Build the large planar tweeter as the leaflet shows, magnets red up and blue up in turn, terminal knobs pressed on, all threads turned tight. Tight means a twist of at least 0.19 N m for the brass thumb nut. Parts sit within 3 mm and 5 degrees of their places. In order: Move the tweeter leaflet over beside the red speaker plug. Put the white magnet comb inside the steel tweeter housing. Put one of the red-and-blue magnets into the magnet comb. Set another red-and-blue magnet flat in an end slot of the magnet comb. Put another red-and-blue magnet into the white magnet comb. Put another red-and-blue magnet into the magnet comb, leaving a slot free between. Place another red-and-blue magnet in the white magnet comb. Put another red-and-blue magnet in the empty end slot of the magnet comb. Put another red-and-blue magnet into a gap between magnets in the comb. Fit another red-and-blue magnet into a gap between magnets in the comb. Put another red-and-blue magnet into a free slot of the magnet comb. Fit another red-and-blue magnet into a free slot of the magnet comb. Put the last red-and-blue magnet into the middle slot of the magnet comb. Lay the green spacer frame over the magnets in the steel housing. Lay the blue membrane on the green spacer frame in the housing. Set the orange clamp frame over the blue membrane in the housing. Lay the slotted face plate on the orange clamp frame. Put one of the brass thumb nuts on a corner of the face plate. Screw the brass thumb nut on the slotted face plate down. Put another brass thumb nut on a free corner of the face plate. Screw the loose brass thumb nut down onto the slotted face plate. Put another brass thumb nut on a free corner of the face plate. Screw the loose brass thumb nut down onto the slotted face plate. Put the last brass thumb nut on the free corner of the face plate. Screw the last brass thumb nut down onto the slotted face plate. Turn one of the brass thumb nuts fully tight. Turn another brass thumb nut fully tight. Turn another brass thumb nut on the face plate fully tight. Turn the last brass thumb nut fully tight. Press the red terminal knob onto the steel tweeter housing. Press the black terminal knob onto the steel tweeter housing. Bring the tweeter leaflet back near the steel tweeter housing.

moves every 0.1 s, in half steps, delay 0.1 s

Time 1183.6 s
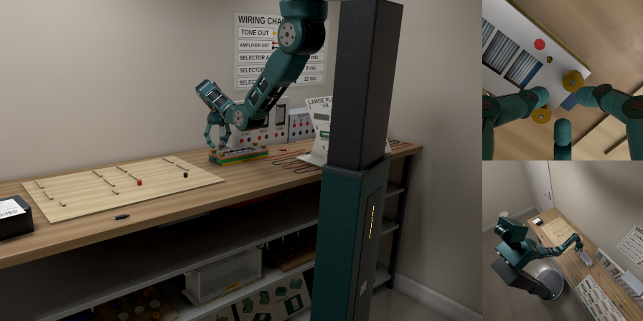C517 R480604647500600500444500417031t500476652i521512652m479512653e510563582

R484500523500414500500
R484500523501416502500
R486500522501424502500
R490500517501442502500
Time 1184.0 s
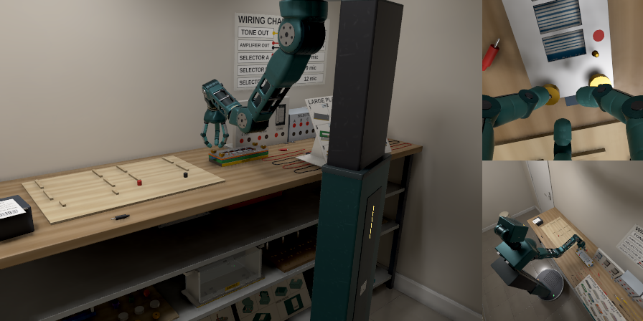C517 R477604652501600500506500400031t500476652i521512652m479512653e514564583

R492500510501464502500
R498500504501484502500
hold
hold
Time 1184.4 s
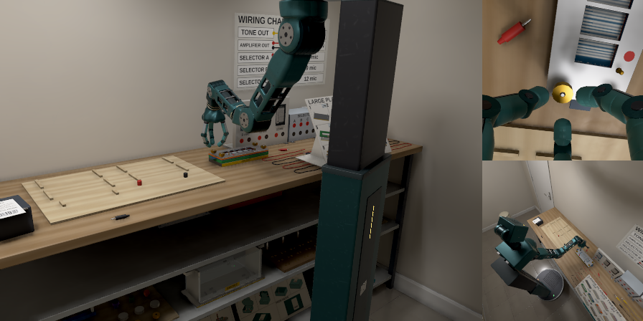C517 R475604654500600500529500404031t500476652i521512652m479512653e515564584

hold
hold
R500502500
hold
R500502500
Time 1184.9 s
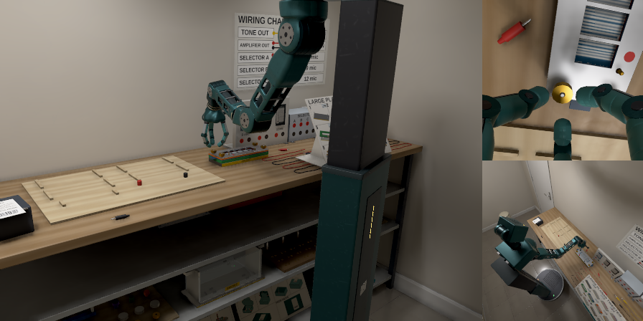C517 R475604654500600500528500404031t500476652i521512652m479512653e515564584

hold
hold
R500514500
R500526500
R500530500
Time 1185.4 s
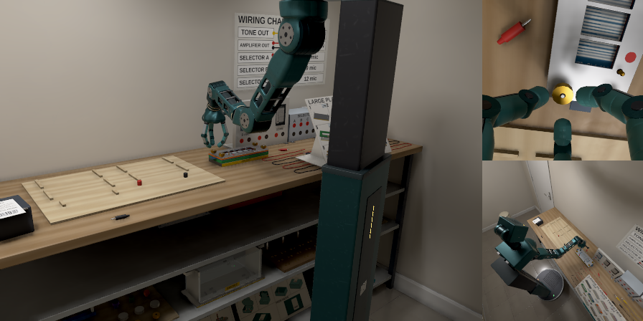C517 R475606654500600500528500404031t500476652i521512652m479512653e515565583

R502526499
R501516497
R500506500500498500500
R500500500
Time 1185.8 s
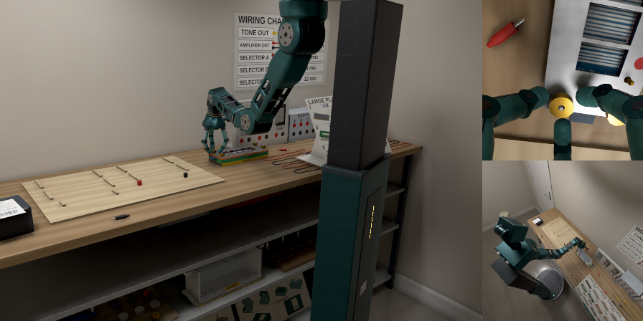C517 R475611654500600500528500404031t500476652i521512652m479512653e516565582

R500498500500500500500
hold
hold
Rt500502500i499499501m503498500
Rt500505500i497498501m505497500
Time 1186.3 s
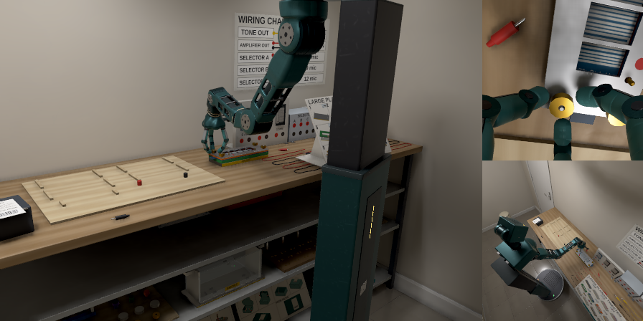C517 R475611654500600500529500404031t500476652i521512652m479512653e516565582

Ri496498500
Rt500505500i495497500m504498500
Rt500507497i490494495m510494495
R500500500t500517491i478488486m522487486
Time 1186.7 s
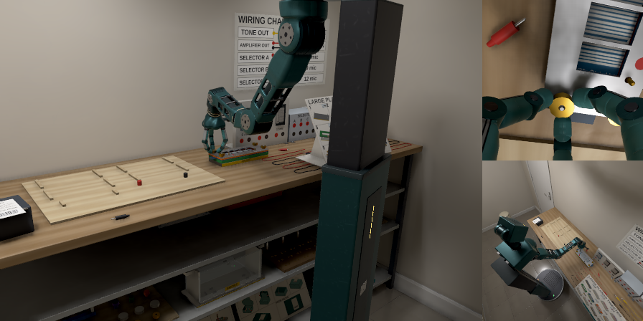C517 R475610654500600500529500404021t500481653i517510653m484509653e516565582

R500500500500508500500t500523486i472484479m529483478
R500498500500542500500t500520489i475486483m526485482
R500498500500580500500t500521488i475485482m527485481
R500498500500598500500t500522487i473485481m528484479
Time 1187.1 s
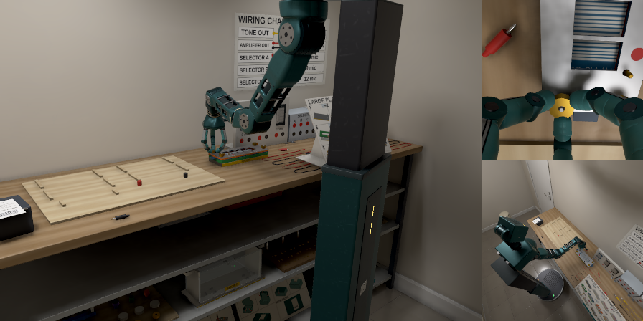C517 R475611654500600500498500400017t500483651i514508651m485509651e513564583

R498498501500602500500m529483479
R498498501500602500500t500523487
R498498501499602498500t500517491i479488486m523487485
R498498501499602498500t500506497i492496496m508495496
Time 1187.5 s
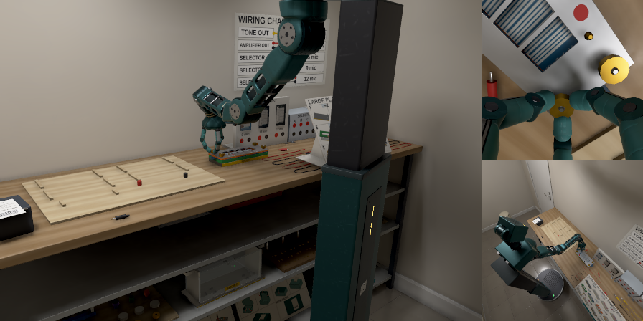C517 R475611654499600500429499429017t500482651i514508651m486508651e504554590

R501498502501588497500t500499500i501500500m499500500
R503498501502518499500m498501500
R503498501500442500500t500499500i501501500m498501500
R501500497498404501500t500498500i501500500m498501500
